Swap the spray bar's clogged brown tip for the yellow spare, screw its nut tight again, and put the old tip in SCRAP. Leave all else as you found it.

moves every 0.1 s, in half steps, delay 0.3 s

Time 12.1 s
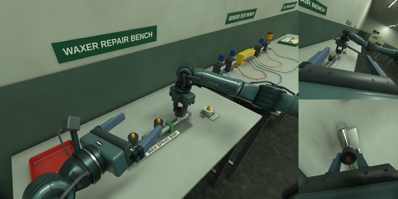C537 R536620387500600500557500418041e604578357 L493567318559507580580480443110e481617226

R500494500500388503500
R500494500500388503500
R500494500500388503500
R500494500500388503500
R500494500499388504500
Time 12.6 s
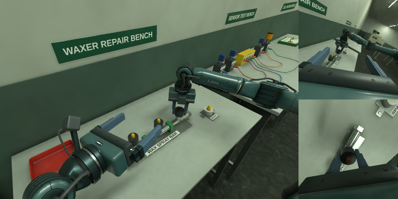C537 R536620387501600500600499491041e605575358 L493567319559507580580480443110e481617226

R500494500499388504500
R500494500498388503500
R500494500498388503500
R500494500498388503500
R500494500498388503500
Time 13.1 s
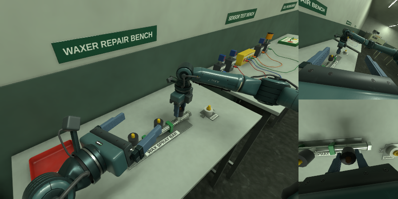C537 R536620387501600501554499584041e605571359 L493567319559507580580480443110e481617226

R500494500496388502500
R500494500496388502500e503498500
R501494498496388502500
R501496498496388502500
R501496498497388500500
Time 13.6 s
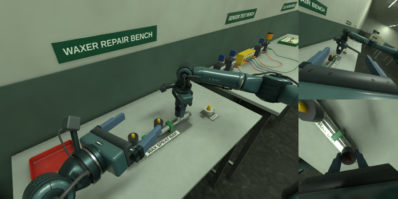C537 R536620387501600502458499591041e606569359 L493567318559507580580480443110e481617226

R501496498497388500500
R501496498497388500500
R501496498497388500500
R501496498497388500500
R501496498499388502500
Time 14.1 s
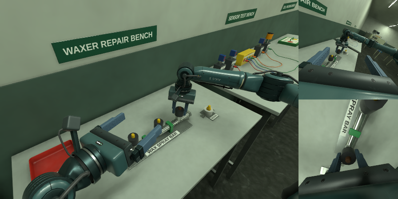C537 R536620387500600501401500513041e606568360 L493567319559507580580480443110e481617226

R501496498499390502500
R501496498499396502500
R501496498499432502500
hold
hold
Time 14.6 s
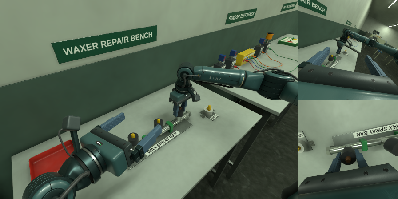C537 R536620387500600501428500431041e607566360 L493567319559507580580480443110e481617226

hold
R500500500500500500500
hold
hold
hold
R501498498500502500510
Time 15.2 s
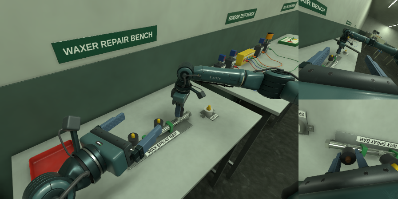C537 R536620387500600501452501412041e606566360 L493567319559507580580480443110e481617226

R501496498498510499508
R501498498497544500500
R500500500500584500500
R500504500500606500500
R500502500500610500500
R500502500498612499500
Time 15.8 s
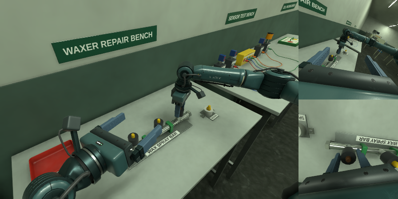C537 R537619387500600500435500424049e607566360 L493567318559507580580480443110e481617226

R500502500500612497500
R500502500500612497500
R500500500500612500500
R500500500500612500500
R500500500501612498500
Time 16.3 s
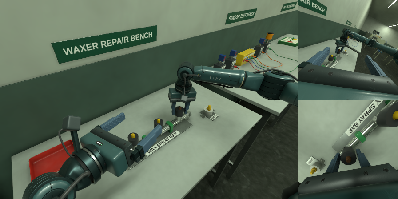C537 R537620387500600500401500513049e606567360 L493567318559507580580480443110e481617226

R500500500501612498500
R500500500500612500500
R500500500500610500500
R500500500498612499500
R500500500498612499500e495516496
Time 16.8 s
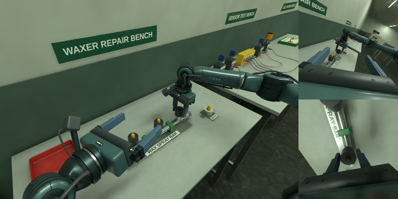C537 R537620387500600500458500591049e606569360 L493567318559507580580480443110e481617226

R500500500501612498500
R500500500501612498500
R500498500500612500500
R500500500498610499500
R500500500498610499500
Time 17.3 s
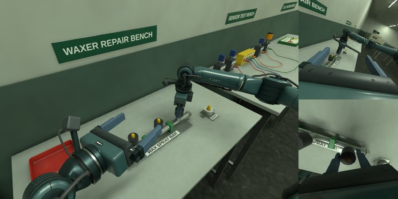C537 R537620387500600500553500585049e606572359 L493567318559507580580480443110e481617226

R500500500500612497500
R500500500501612498500
R499500502501612498500
R500500500500612500500
R500500500500612500500
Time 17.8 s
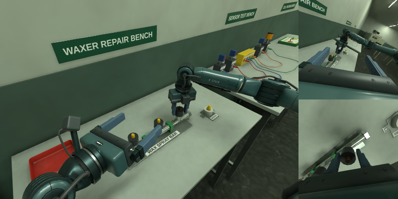C537 R537620387500600500600500501049e605574358 L493567318559507580580480443110e481617226

R500500500498604499460
R500500500498566499460
R500500500500524500460
R500502500500502500490
R500500500500492500490
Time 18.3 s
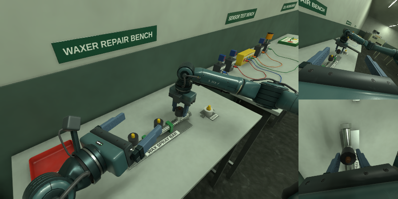C537 R537620387500600500559500419041e605576357 L493567318559507580580480443110e481617226

R498500499500456500490
R498500499500416500500
R498498499502394501500
R500498500502390501500
R501496498500388503500
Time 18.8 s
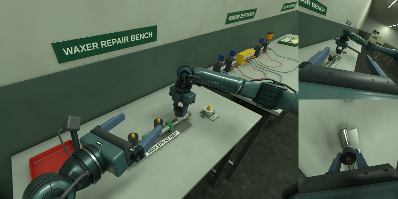C537 R537620387500600500571500430040e605575358 L494567319559507580580480443110e481617226

R501496498500388503500
R501496498500388503500
R501496498500388503500
R501496498500388503500
R501496498499388502500
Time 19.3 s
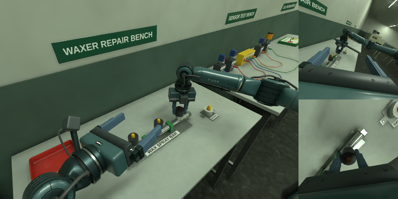C537 R536620387501600500599499511040e605572359 L493567319559507580580480443110e481617226

R501496498498388503500
R501496498498390503500e507500501
R503496500498390503500
R503496500498388503500
R503496500498388503500
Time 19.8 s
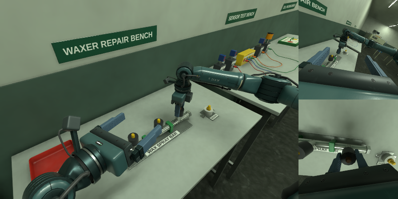C537 R536619387501600501544499590040e605570359 L493567319559507580580480443110e481617226

R503496500496388502500
R503496500497388500500
R503496500497388500500
R503496500497388500500
R502496501497388500500
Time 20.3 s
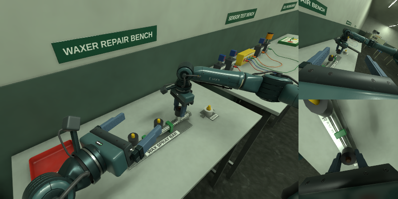C537 R536619387500600501441499580040e606568360 L493567318559507580580480443110e481617226

R502496501497390500500
R502496501497390500500
R502496501499388502500
R502496501499388502500
R502498501500388500500
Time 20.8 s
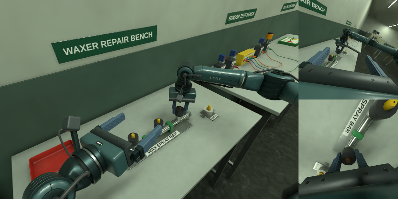C537 R536619387500600501400500504040e607567360 L493567318559507580580480443110e481617226

R500498500499396502500
R500498500499432502500
hold
hold
hold
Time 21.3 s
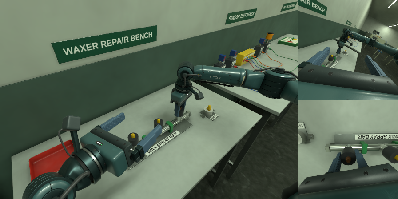C537 R537619387500600500447500415040e607565360 L493567318559507580580480443110e481617226

R500498500499500502510
R500498500499508502509
R500500500500546500500
R500502500498588499500
R500502500498612499500
